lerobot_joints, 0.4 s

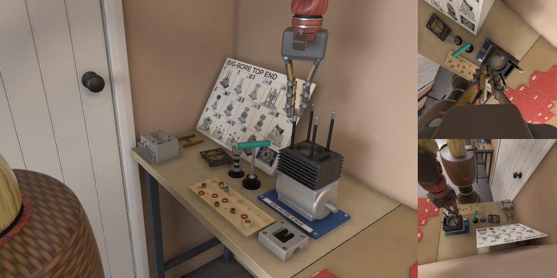R joints 18 28 22 74 0 56 -36, 672 -209 273, 0 0 -100, 31 -95 0, 10. Torso joints 265. Base. Camera -58 -507 562, 71 54 -44, 61 -79 0
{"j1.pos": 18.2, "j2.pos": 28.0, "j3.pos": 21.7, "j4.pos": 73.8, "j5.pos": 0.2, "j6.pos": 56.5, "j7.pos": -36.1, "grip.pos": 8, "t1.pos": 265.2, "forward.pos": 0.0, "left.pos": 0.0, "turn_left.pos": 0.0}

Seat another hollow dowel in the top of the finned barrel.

{"j1.pos": 18.2, "j2.pos": 31.1, "j3.pos": 24.3, "j4.pos": 74.0, "j5.pos": 0.4, "j6.pos": 50.5, "j7.pos": -36.3, "grip.pos": 0, "t1.pos": 265.2, "forward.pos": 0.0, "left.pos": 0.0, "turn_left.pos": 0.0}
